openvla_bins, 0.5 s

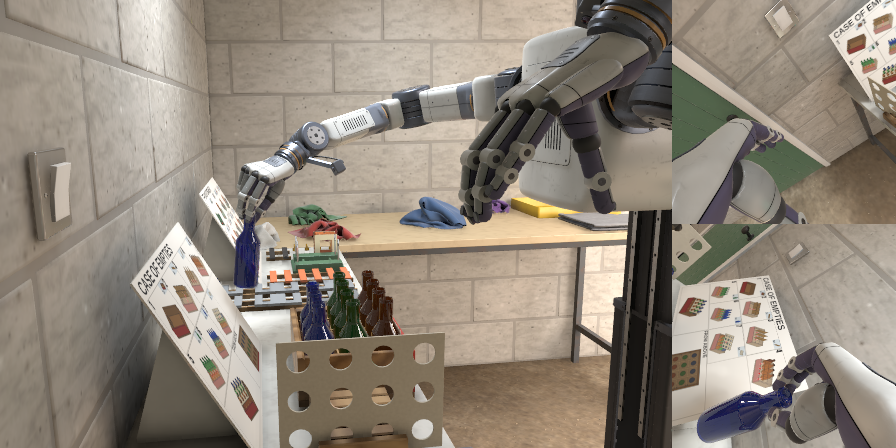R -171 -16 1174, -44 90 0, -36 -17 -92, 17, tips 15 30 124, 24 61 125, 7 62 125, -10 43 56, -22 42 51. L 172 -18 497, 2 98 19, 99 -4 12, 96, tips 15 12 123, 21 -106 124, 4 -106 125, -13 -107 122, -28 -104 102. Base. Camera 467, -2 -98 -19

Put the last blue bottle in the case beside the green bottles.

209 135 85 127 98 122 4 128 128 128 128 128 128 128 128 128 128 128 128 128 128 128 128 128 128 128 128 128 255 128 128 128 128 128 128 128 128 128 128 128 128 128 128 128 128 128 128
